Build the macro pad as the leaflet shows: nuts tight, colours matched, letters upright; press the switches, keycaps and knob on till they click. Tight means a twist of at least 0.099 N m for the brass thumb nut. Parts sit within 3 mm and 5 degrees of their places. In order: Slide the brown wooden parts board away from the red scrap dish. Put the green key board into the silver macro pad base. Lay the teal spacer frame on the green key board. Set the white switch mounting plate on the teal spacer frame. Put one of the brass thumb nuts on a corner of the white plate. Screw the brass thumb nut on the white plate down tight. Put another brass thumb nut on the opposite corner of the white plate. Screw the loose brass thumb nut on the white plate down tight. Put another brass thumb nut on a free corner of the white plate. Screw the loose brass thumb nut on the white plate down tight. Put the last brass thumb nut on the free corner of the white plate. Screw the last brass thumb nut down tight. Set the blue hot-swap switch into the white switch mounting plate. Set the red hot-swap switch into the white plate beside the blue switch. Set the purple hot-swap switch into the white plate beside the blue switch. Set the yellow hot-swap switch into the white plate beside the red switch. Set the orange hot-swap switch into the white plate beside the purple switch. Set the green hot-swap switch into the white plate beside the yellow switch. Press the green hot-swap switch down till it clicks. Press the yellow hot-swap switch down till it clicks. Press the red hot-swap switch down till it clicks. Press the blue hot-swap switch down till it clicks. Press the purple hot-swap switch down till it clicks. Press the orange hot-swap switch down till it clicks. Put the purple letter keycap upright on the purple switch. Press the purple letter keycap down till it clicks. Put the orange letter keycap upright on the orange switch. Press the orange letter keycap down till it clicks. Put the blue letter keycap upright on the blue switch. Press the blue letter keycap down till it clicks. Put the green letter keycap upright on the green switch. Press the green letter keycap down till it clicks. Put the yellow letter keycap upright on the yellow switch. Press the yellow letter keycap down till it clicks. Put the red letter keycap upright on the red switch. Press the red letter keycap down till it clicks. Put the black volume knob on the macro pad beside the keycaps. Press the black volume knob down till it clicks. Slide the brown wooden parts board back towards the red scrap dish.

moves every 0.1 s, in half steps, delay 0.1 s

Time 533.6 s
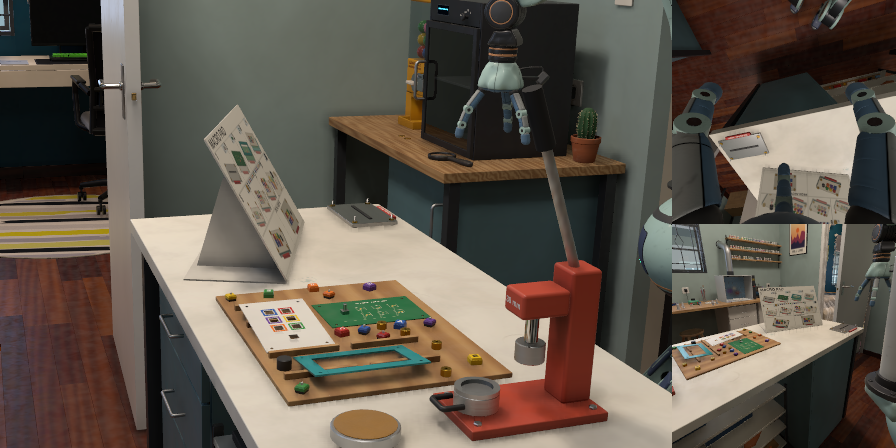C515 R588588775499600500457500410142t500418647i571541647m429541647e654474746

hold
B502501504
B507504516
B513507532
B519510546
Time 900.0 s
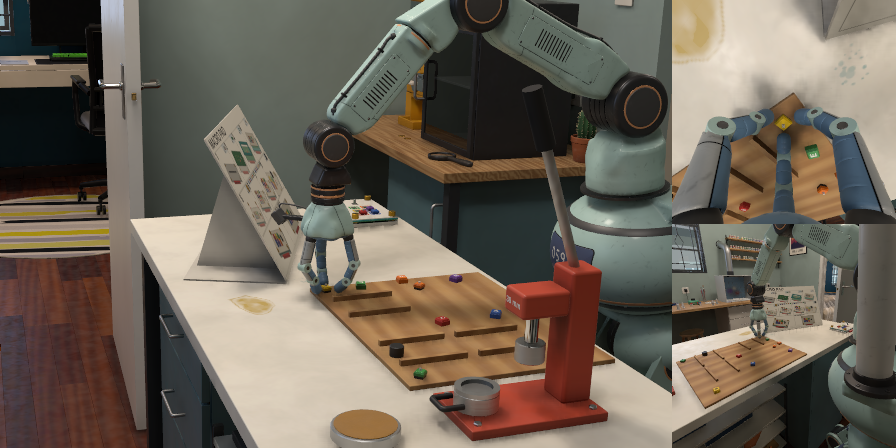C515 R499639671500600500574500568028t500478647i519511647m481511647e559517691

hold
Rt500505500i495497500m505497500
Rt500505500i495497500m505497500
Rt500505500i495497500m505497500
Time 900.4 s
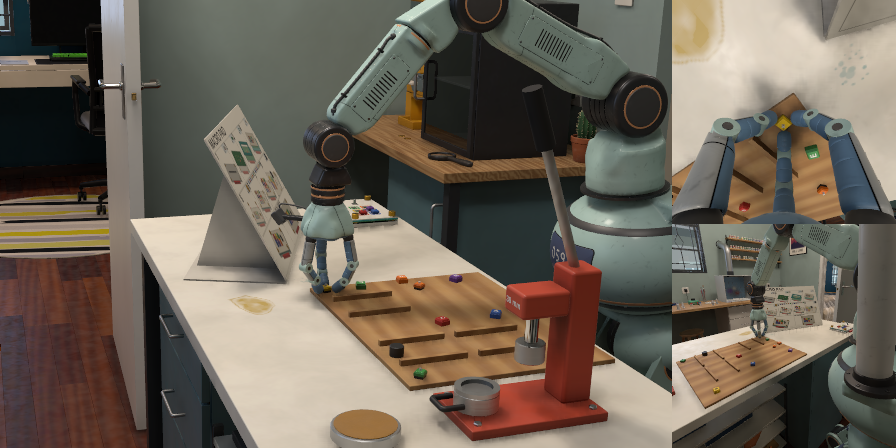C515 R499639671500600500574500568018t500483647i515509647m485509647e559517691

Rt500501500i498499499m502499499
Rt500503498i495497497m505497497
Rm505497496
Rm505497497
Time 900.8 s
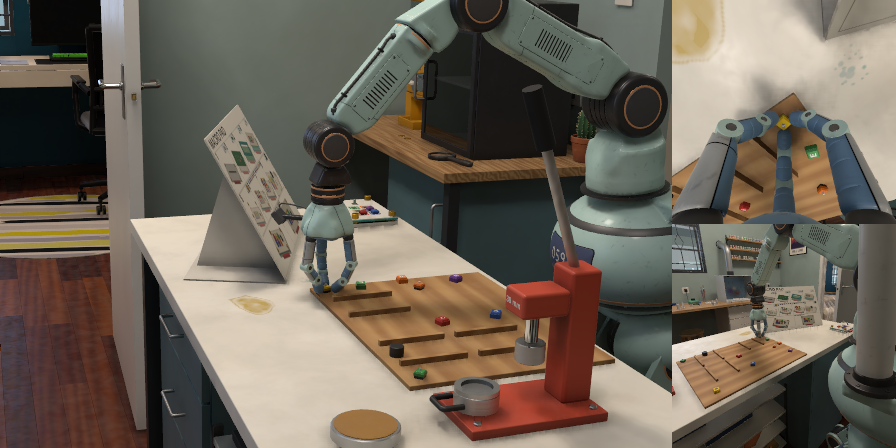C515 R499639671500600500574500568016t500484647i513508647m486508647e559517691

hold
hold
R500494500
R500486500
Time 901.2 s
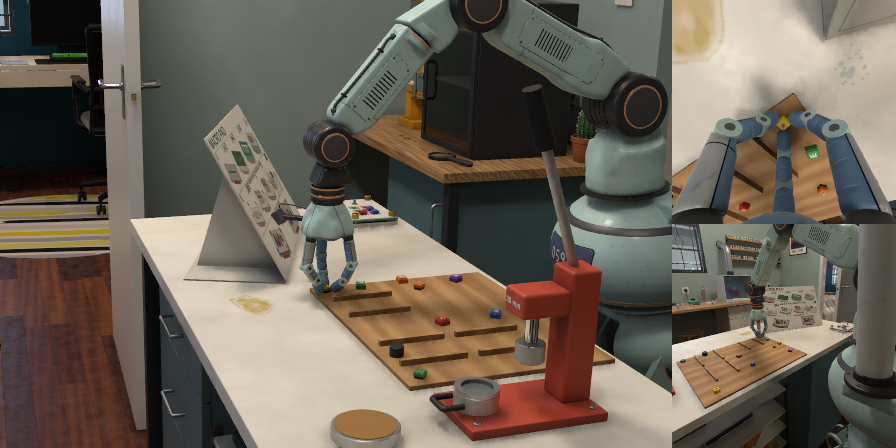C515 R499639671500600500574500568015t500484647i513507647m486508647e559517691

R501470503
R501456513
R506452542
R512460577500502500500
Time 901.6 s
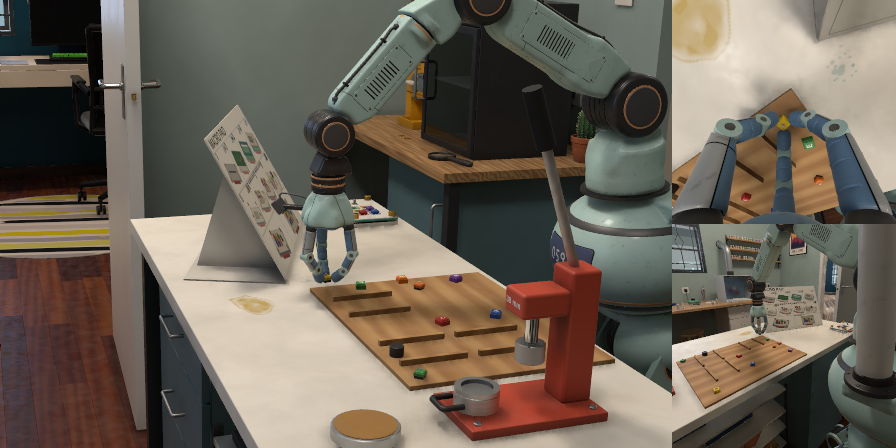C515 R499633672500600500574500568015t500484647i513507647m486508647e561513692

R515476602500504500500
R516490615500504500500
R516498622501504498500
R516498620501504498500
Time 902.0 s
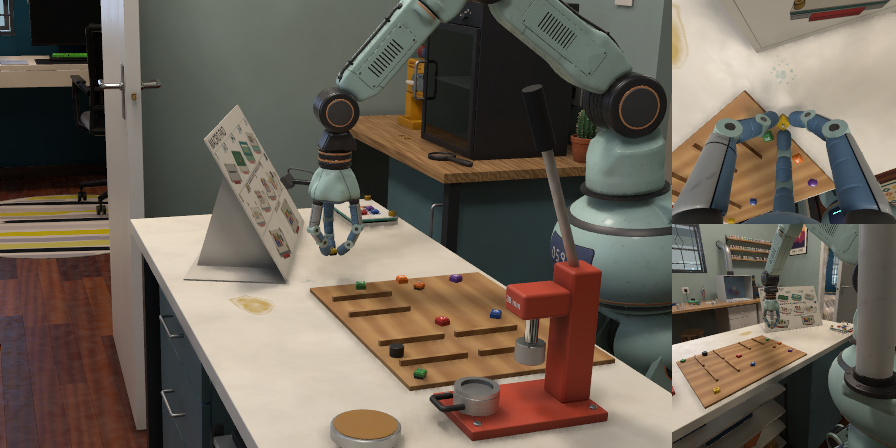C515 R502627692500600499575501566015t500484647i513507647m486508647e564504703

R517498621500506500500
R518498623502506501500
R519498619503506499500
R519498619501506498500
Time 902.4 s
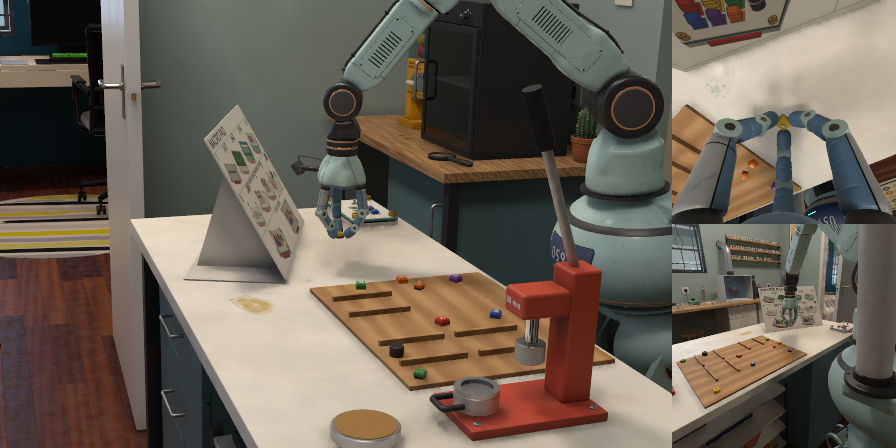C515 R505627719499600499578501563015t500484647i513507647m486508647e566501715

R517498621500506500500
R516500622500506500500
R517498621503506499500
R517498621503506499500
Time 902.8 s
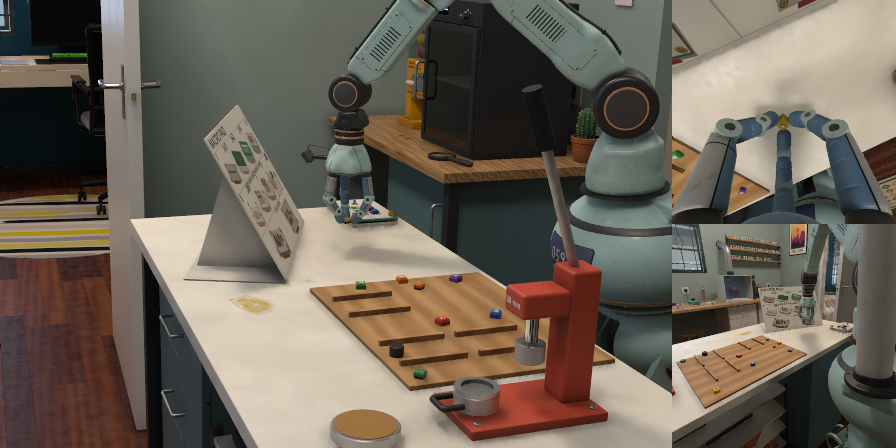C515 R509627746500600499580501559015t500484647i513507647m486508647e567501728

R516498620500504500500
R516498620500504500500
R517500621503506499500
R516498620503506499500
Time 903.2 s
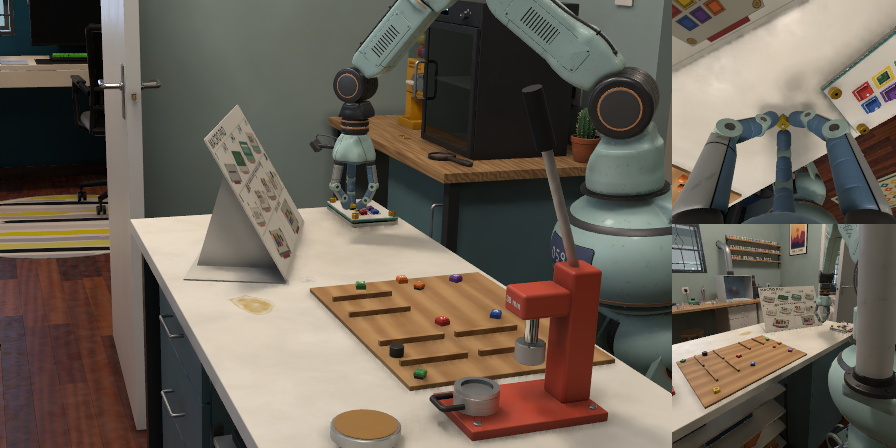C515 R513626772500600499583501556015t500484647i513507647m486508647e568503742

R516500608
R515504598500502500500
R510514578i496499498m504497498
R508526558502502501500
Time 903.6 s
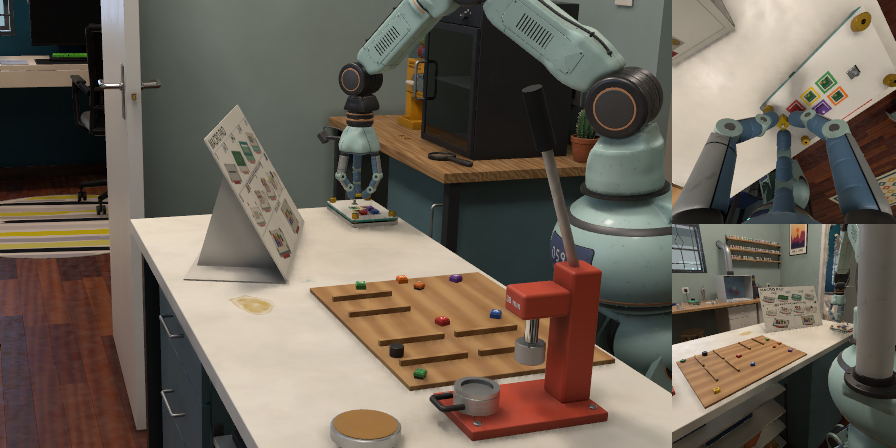C515 R516626796500600499584500554015t500484647i513507647m486508647e570509755

R504532531
R501530510
R499518502
hold
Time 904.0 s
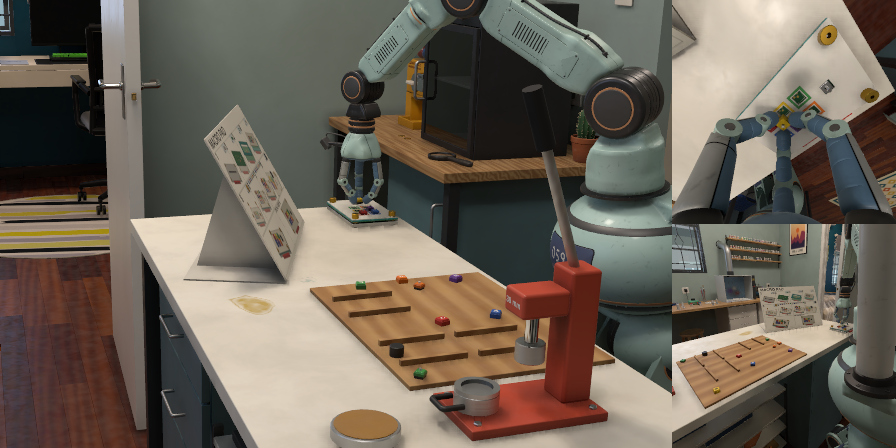C515 R518632804500600500585500553015t500484647i513508647m486508647e569515760

R500500500
hold
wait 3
R500506500500498500500
R500512500500496500500
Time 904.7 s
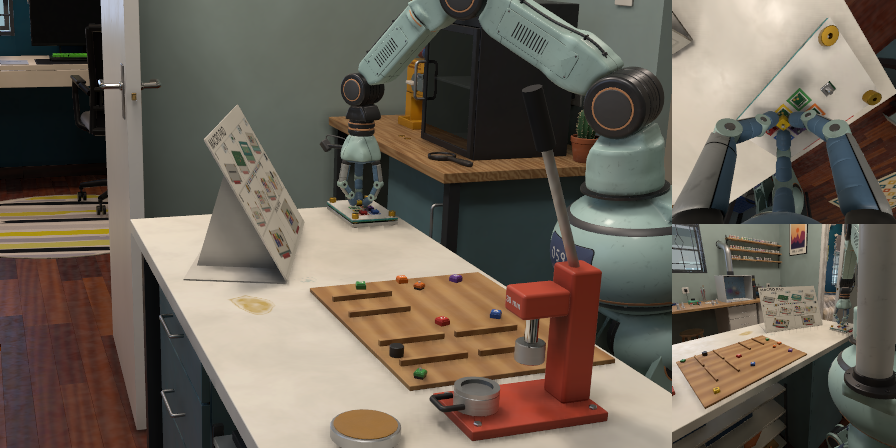C515 R517633804500600500585500553015t500484647i513508647m486508647e569515760

R500514500
R500510500500498500500
R500508500
Rt500504498i497497498m504498498
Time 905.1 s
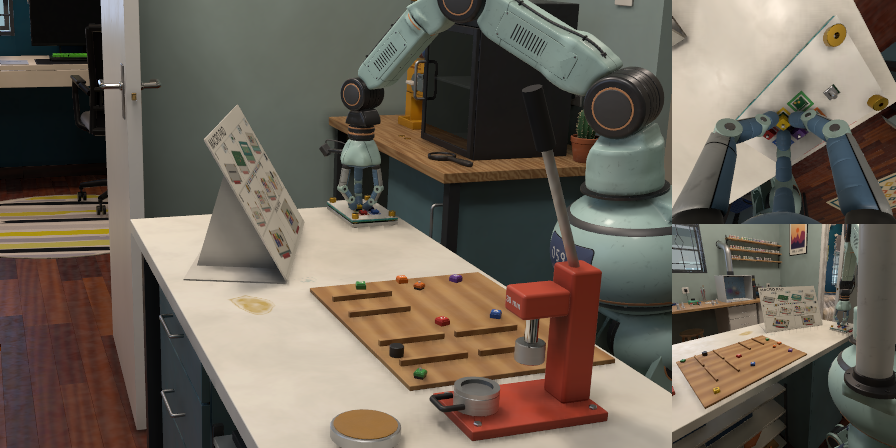C515 R518636804500600500584500555015t500484647i513508647m486508647e568516761

R498502499
R501502498
hold
R502500501
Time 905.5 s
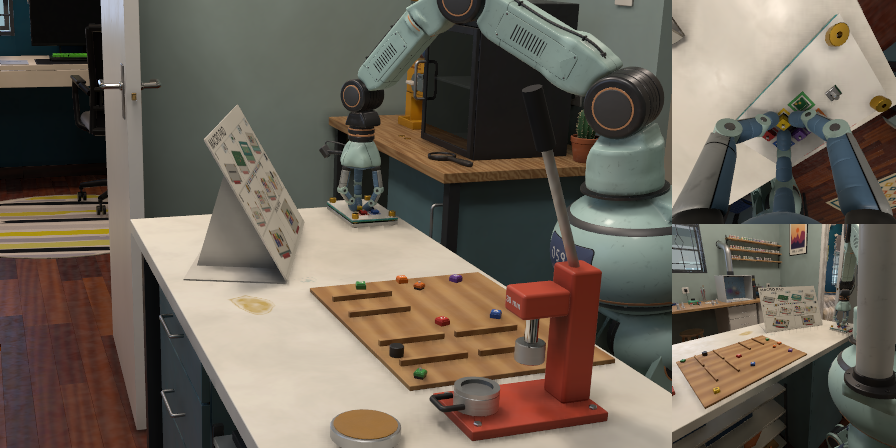C515 R518636804500600500584500555015t500485646i513507647m486508647e568517761

R499500502
Rt500502499i497499499m503498499
Rt500501500i499500500m501499500
Rt500499500i501501500m499501500
